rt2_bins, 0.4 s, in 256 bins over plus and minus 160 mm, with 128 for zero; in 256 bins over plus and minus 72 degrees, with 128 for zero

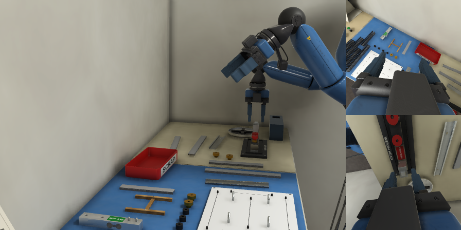R 470 -142 115, 0 0 -100, 99 10 0, 42. L 479 409 362, 68 33 -66, 43 -90 0, 94. Base. Camera 268 1574 497, 31 -93 -21, -95 -31 0

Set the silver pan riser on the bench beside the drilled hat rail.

0 128 128 109 128 128 128 141 128 128 128 128 128 128 0 128 128 128
